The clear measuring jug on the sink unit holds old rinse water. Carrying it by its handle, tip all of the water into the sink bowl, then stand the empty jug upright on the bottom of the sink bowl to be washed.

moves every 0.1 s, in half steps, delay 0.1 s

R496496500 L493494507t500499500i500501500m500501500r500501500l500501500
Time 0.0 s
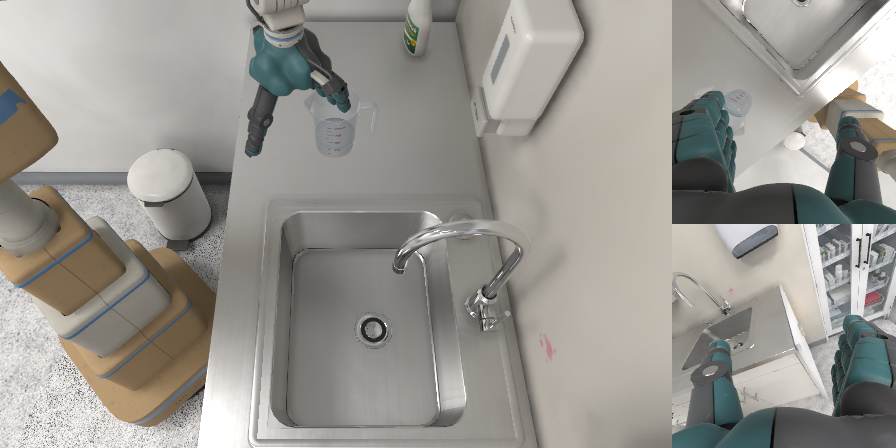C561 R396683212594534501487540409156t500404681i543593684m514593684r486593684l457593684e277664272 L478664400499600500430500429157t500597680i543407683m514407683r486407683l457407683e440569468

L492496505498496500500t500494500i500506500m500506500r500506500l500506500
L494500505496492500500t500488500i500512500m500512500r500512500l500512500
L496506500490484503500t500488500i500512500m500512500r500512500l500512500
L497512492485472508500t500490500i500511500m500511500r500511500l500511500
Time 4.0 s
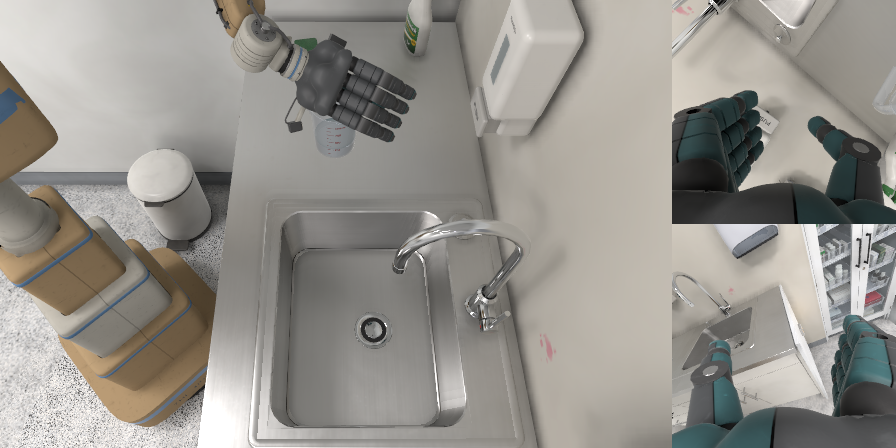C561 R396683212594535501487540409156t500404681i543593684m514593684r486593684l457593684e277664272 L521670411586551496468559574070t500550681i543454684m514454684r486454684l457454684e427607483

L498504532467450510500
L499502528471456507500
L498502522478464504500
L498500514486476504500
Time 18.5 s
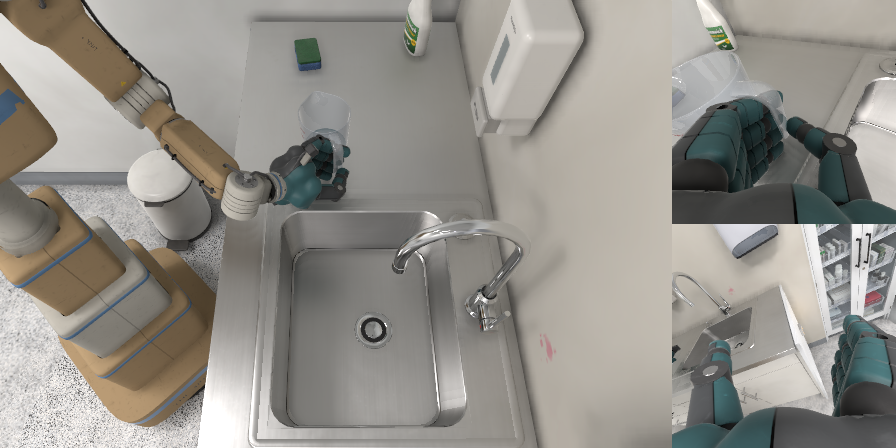C561 R396683212594534502487540409156t500404681i543593684m514593684r486593684l457593684e277664272 L498717408566548558557518420003t500517680i543488683m514488683r486488683l457488683e394680427

L498452502
L496452502
L498462500
L500476500
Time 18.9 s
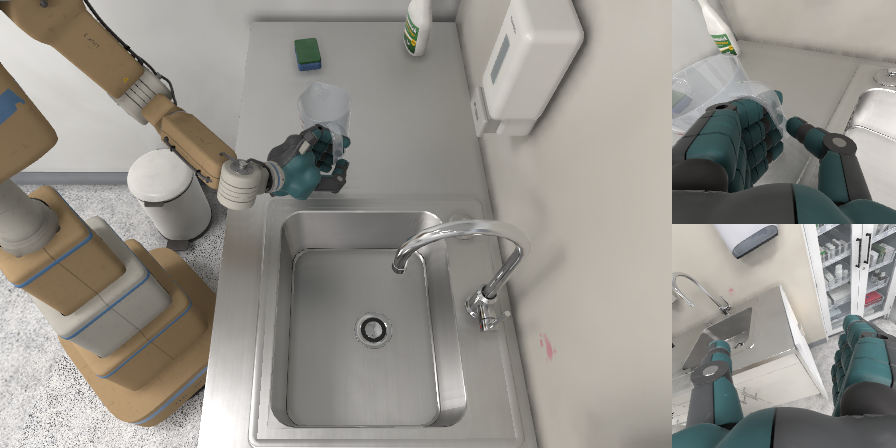C561 R396683212594534502487540409156t500404681i543593684m514593684r486593684l457593684e277664272 L498708408566548558557517420003t500516679i543488683m514488683r486488683l457488683e396679429

L500488502
L498494502
hold
L496496500504500500500
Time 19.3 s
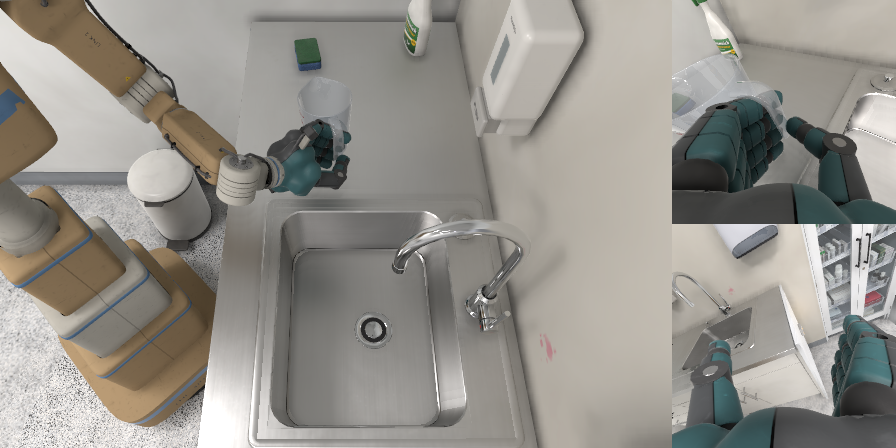C561 R396683212594535501487540409156t500404681i543593684m514593684r486593684l457593684e277664272 L498706408566548558558517420003t500516679i543488683m514488683r486488683l457488683e397679429

hold
hold
hold
hold
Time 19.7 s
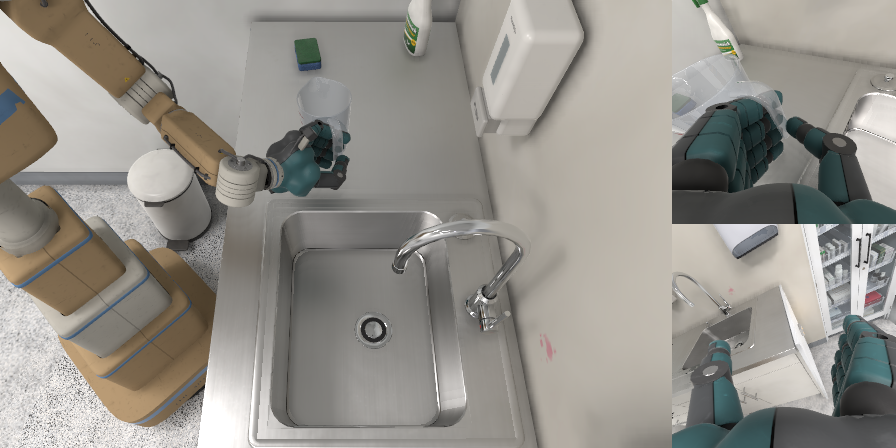C561 R396683212594534501487540409156t500404681i543593684m514593684r486593684l457593684e277664272 L498706408566547558558518420003t500516679i543488683m514488683r486488683l457488683e396679429

hold
L500496500
hold
hold
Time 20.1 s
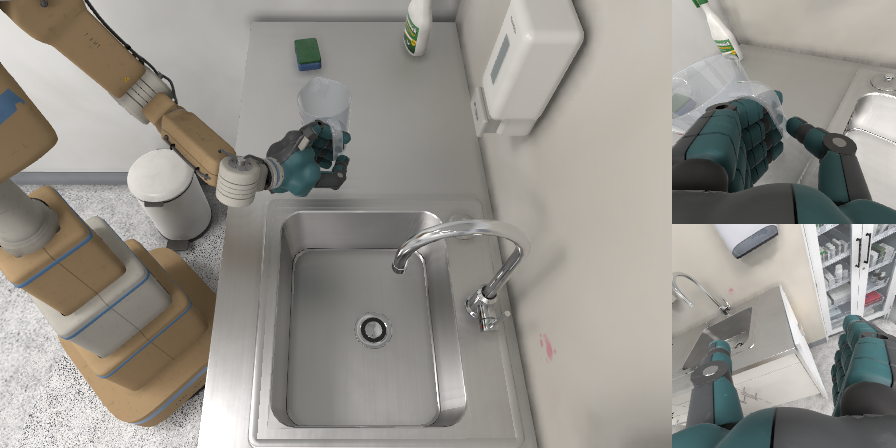C561 R396683212594534501487540409156t500404681i543593684m514593684r486593684l457593684e277664272 L498706408566547558558517420003t500516679i543488683m514488683r486488683l457488683e396679429

hold
L498492496504502502500
L496490486504506502500
L497488472504512502500t500478490i500512495m500511496r500511496
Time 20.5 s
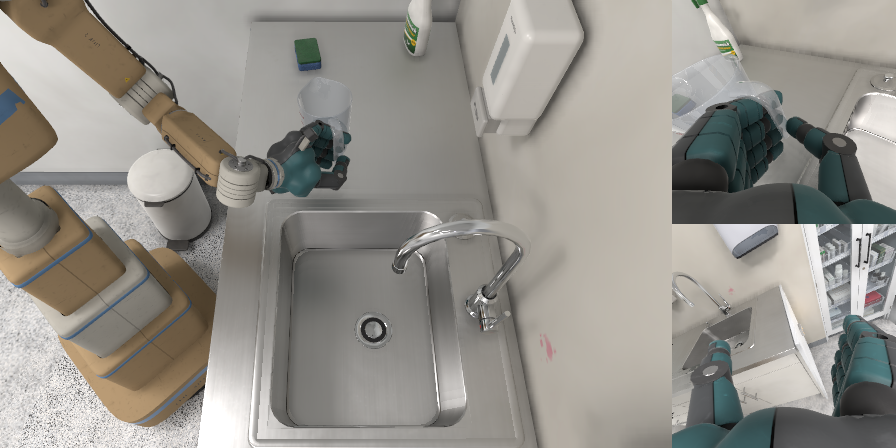C561 R396683212594534501487540409156t500404681i543593684m514593684r486593684l457593684e277664272 L498705408566547558557518420003t500516679i543488683m514487683r486488683l457488683e396679428

L498486460504518502500
L496482442504526500500
L494480430502532500500
L491480422500534500500
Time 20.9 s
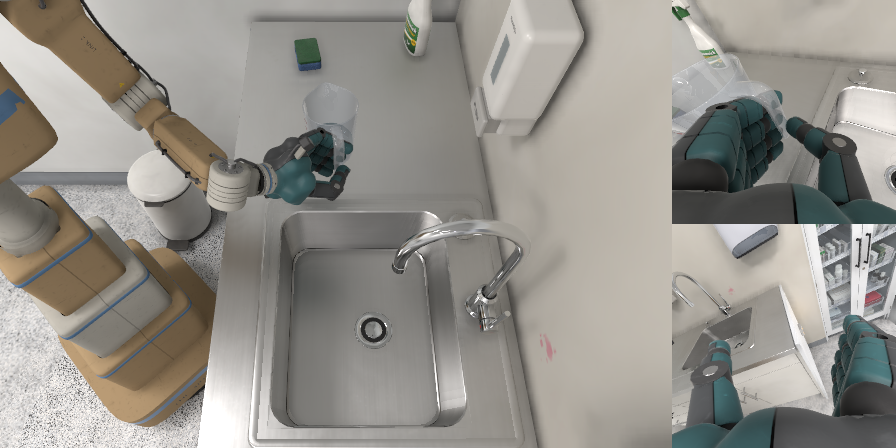C561 R396683212594535501487540409156t500404681i543593684m514593684r486593684l457593684e277664272 L498704400572547551548520415003t500516679i543487683m514487683r486487683l457488683e392680425

L489480419498536498500
L487480417494536499500
L485480419492536501500
L483482421490536501500
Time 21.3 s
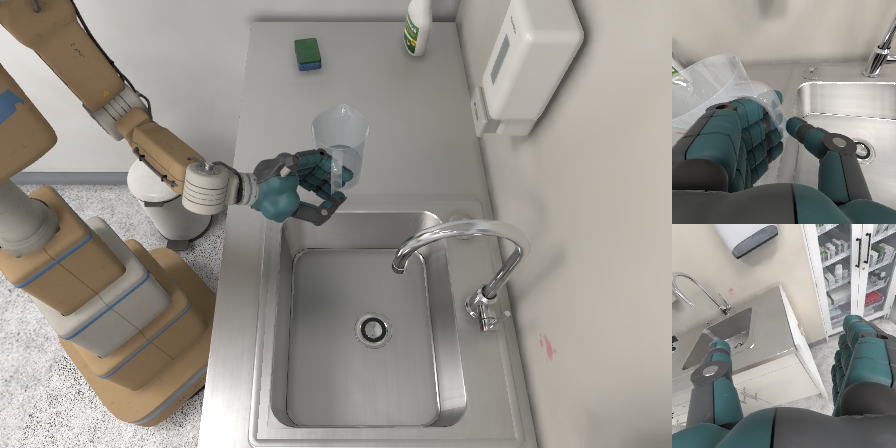C561 R396683212594534501487540409156t500404681i543593684m514593684r486593684l457593684e277664272 L496700380584548527521516404003t500516679i543487683m514487683r486487683l457487683e383682420

L482484424486536502500
L480484428484534504500
L480486430485534506500
L481488434485532508500
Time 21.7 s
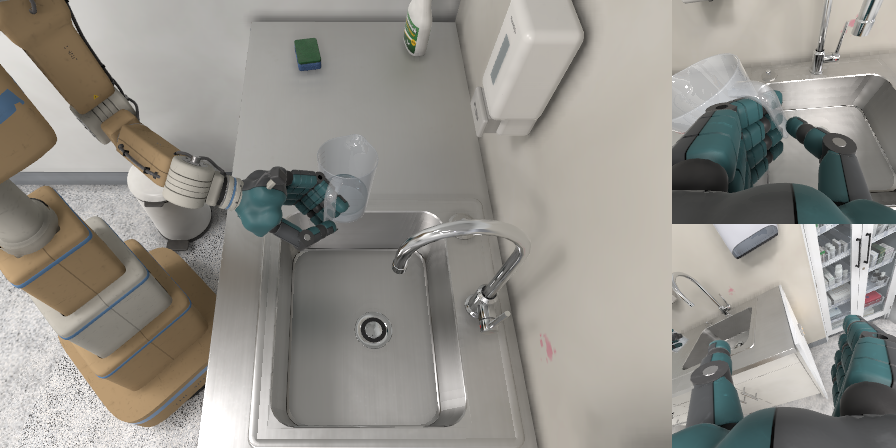C561 R396683212594534502487540409156t500404681i543593684m514593684r486593684l457593684e277664272 L493697364586550503498508400003t500516679i543487683m514487683r486487683l457487683e378683418

L481490436483532510500
L481490440481530512500
L484494445479530512500
L487496451479528514500
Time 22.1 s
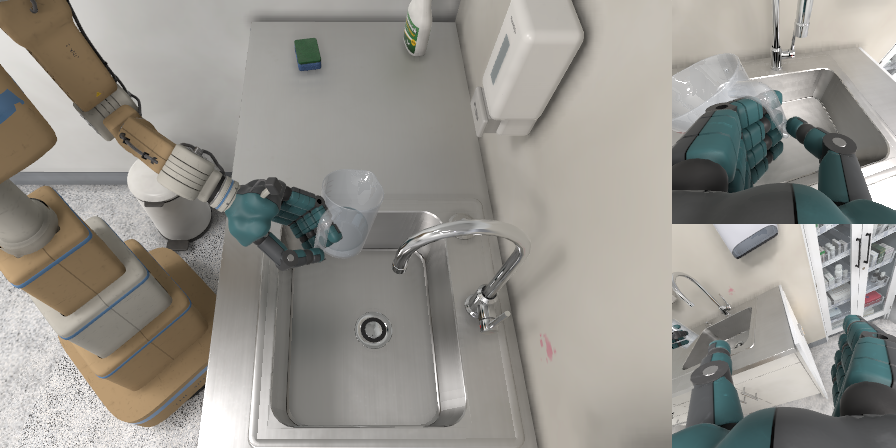C561 R396683212594534502487540409156t500404681i543593684m514593684r486593684l457593684e277664272 L488696347579555473473492404003t500516679i543487683m514487683r486487683l457487683e380682421

L489498457480526518500t500479490i500513494
L492500461480526520500
L494506464478524521500
L499506472478520522500
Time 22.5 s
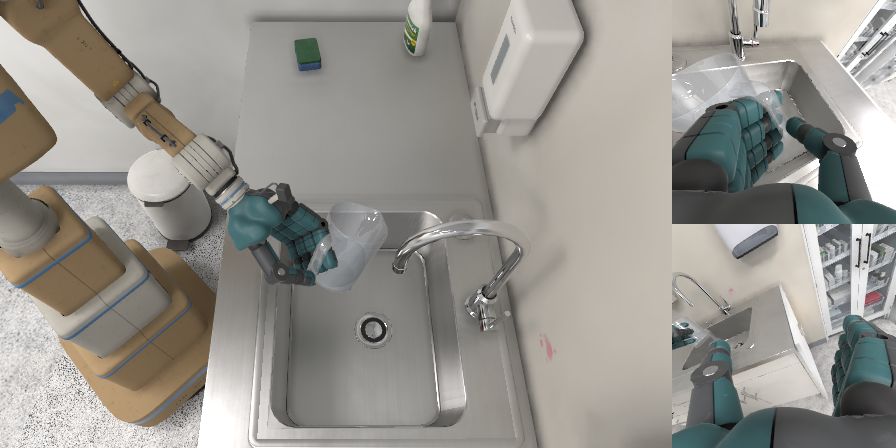C561 R396683212594534502487540409156t500404681i543593684m514593684r486593684l457593684e277664272 L486696336564558450457473414003t500516679i543487683m514487683r486487683l457487683e391680429

L502506478479518524500
L502506484481516526500
L505506489481514526500i500511495m500512495
L506500495483512524500
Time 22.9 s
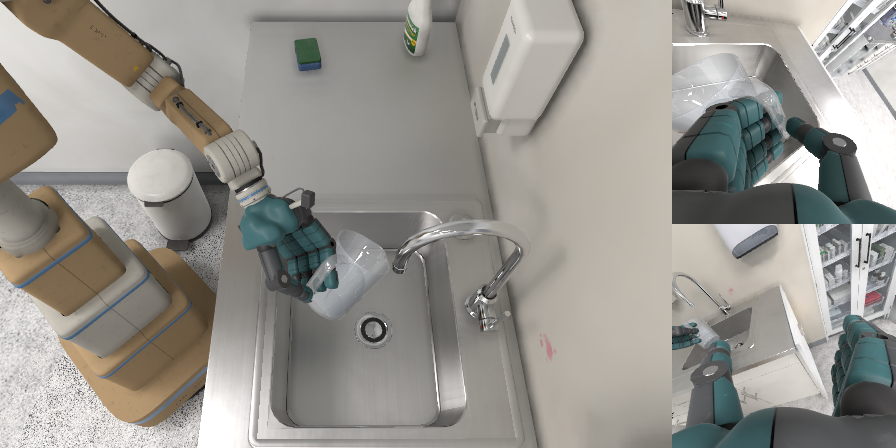C561 R396683212594534502487540409156t500404681i543593684m514593684r486593684l457593684e277664272 L486699329546558433454451426003t500516679i543487683m514487683r486487683l457487683e403675436

L506498499486508522500
L506494501488506517500
L504494504488506517500
L504492504490506517500
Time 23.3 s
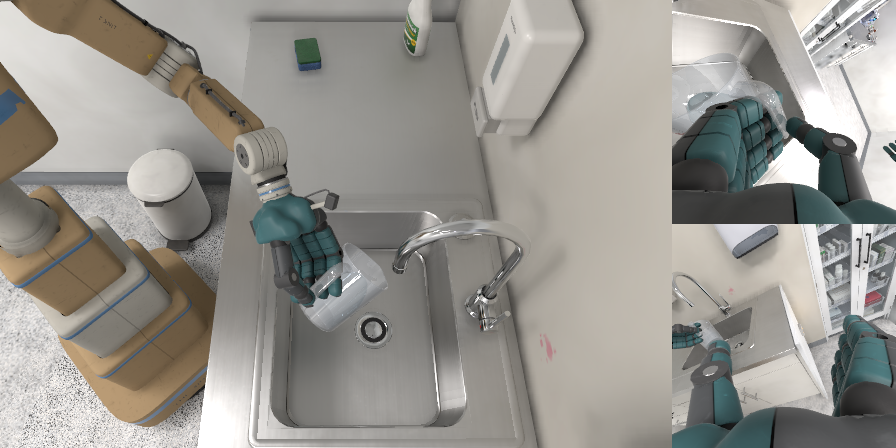C561 R396683212594535501487540409156t500404681i543593684m514593684r486593684l457593684e277664272 L487700328531556423459435436003t500516679i543487683m514487683r486487683l457487683e412670441

L505490506490504515500
L503488508490504515500
L503488508492504515500
L505484508492504515500
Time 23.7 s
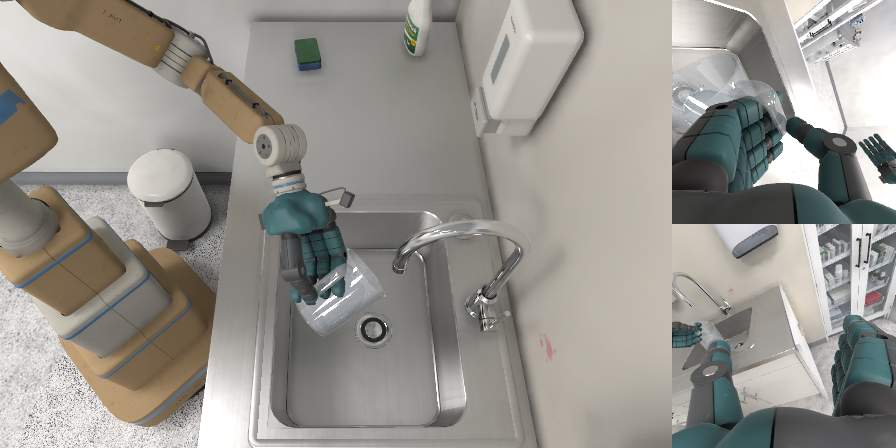C561 R396683212594535502487540409156t500404681i543593684m514593684r486593684l457593684e277664272 L488699329521553418466425443003t500516679i543487683m514487683r486487683l457488683e417666443

L505484510490504517500
L507484509490504517500
L507484509490504515500
L507482511490504515500
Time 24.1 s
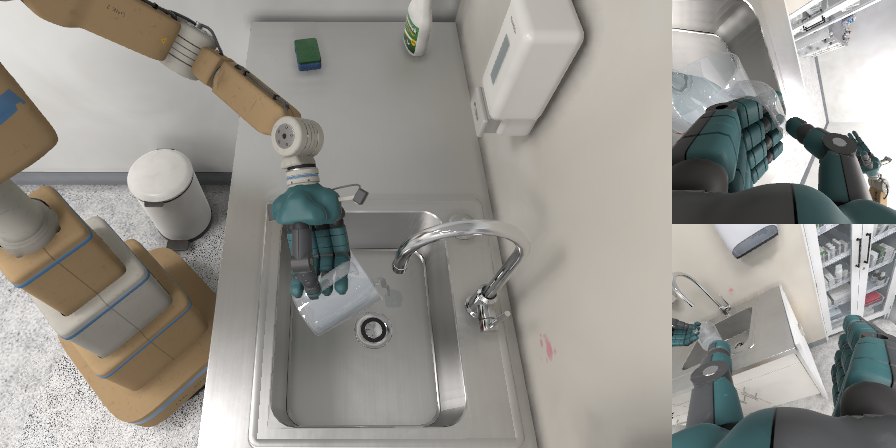C561 R396683212594535501487540409156t500404681i543593684m514593684r486593684l457593684e277664272 L490697330512548413475417451003t500516679i543487683m514487683r486487683l457487683e422663445

L507482513492504515500
L507482513492504517500t500480492i500511496r500512495
L509482513492504517500
L511482513492504517500
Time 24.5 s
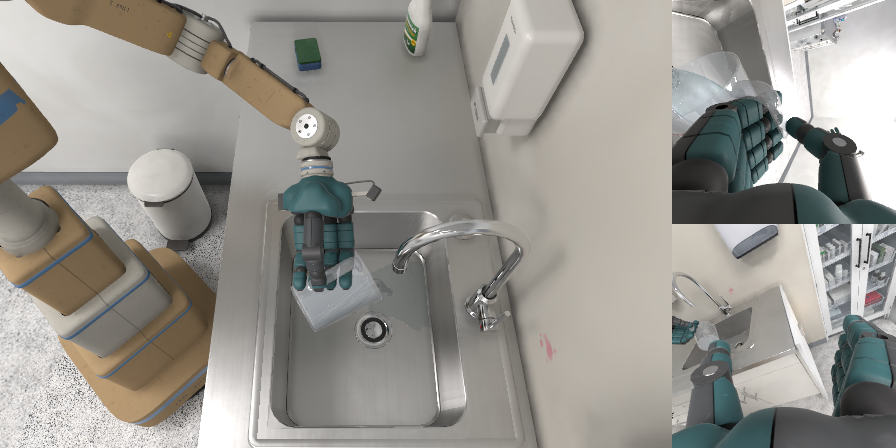C561 R396683212594534501487540409156t500404681i543593684m514593684r486593684l457593684e277664272 L492694332503542409485411458003t500516679i543487683m514487683r486487683l457487683e426659445

L511484513492504517500
L514484515490504517500
L516484514490504517500
L518484516490504519500
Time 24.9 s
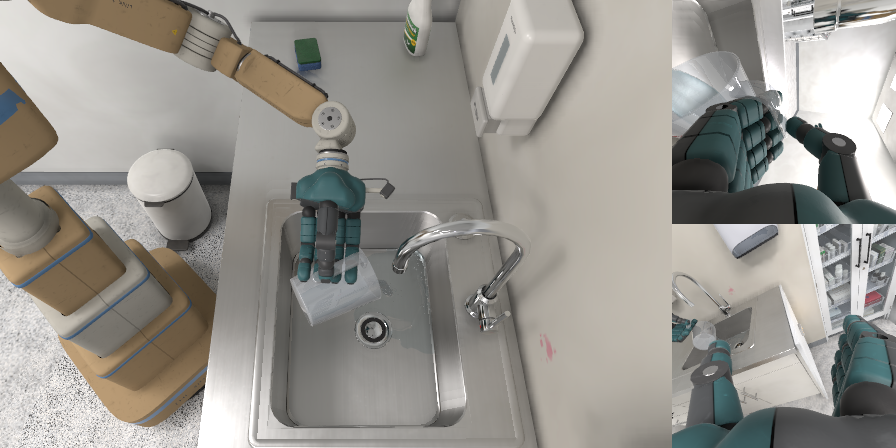C561 R396683212594535501487540409156t500404681i543593684m514593684r486593684l457593684e277664272 L495691335494535407496406465003t500516680i543488683m514487683r486487683l457488683e431657444

L520484516490506521500
L520486514492506521500
L517490512494504519500
L511492509495502513500
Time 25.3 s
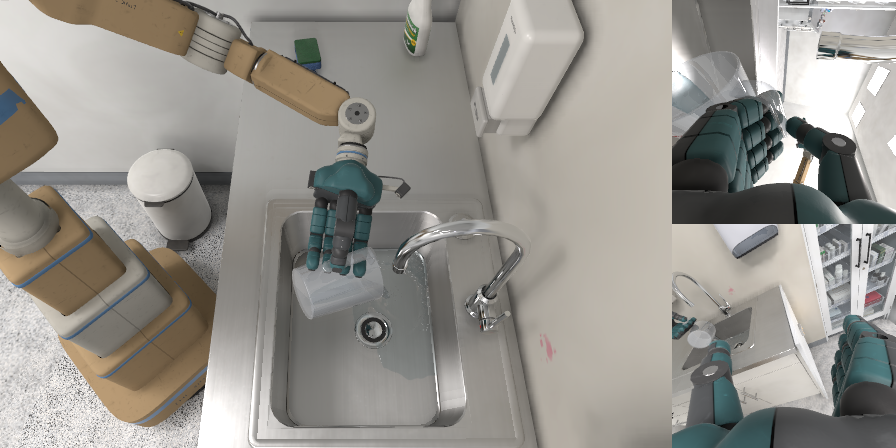C561 R396683212594535501487540409156t500404681i543593684m514593684r486593684l457593684e277664272 L500688338486527405510405472003t500516680i543488683m514488683r486488683l457488683e436654438

L505492506497502506500
hold
hold
hold
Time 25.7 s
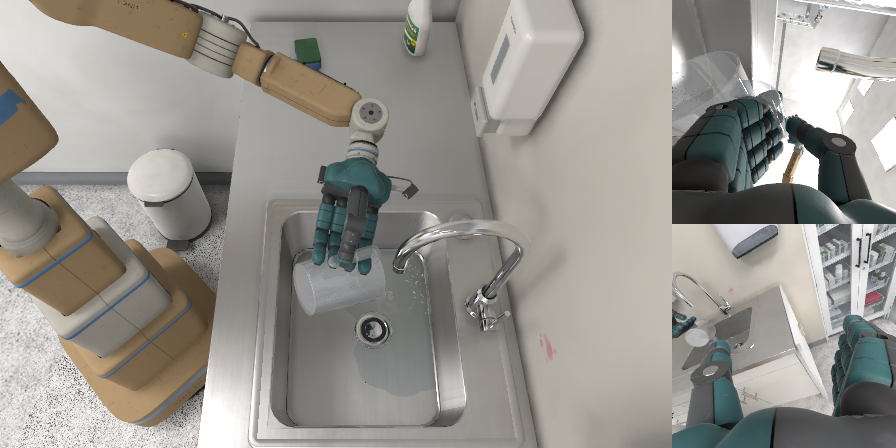C561 R396683212594535501487540409156t500404681i543593684m514593684r486593684l457593684e276664272 L502687340482523404516405474003t500516680i543488683m514488683r486488683l457488683e439652435

hold
hold
L496496500498500500500
L496496498
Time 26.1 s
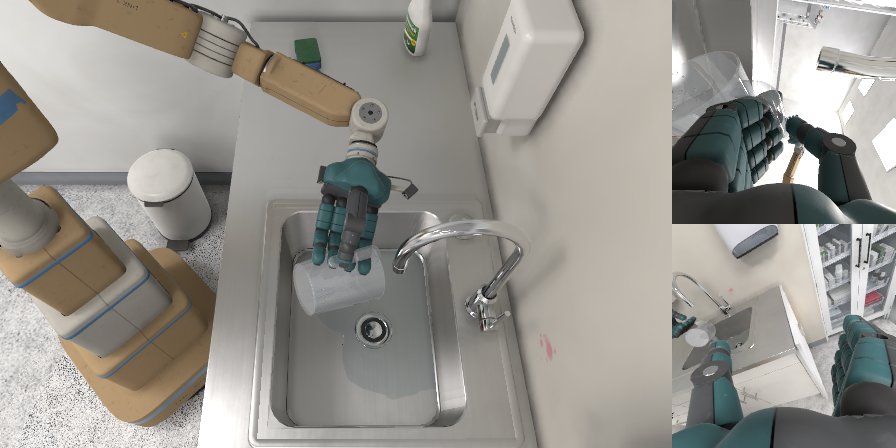C561 R396683212594535501487540409156t500404681i543593684m514593684r486593684l457593684e276664272 L502688340482523404516405474003t500516680i543488683m514488683r486488683l457488683e439653435

hold
hold
hold
Li500512495m500512495
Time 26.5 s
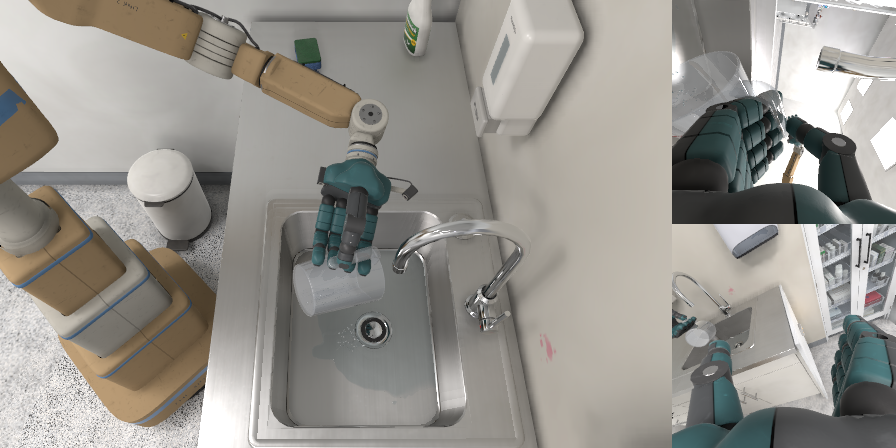C561 R396683212594535501487540409156t500404681i543593684m514593684r486593684l457593684e276664272 L502688339482522404516405475003t500516680i543488683m514488683r486488683l457488683e439653434

hold
hold
hold
hold
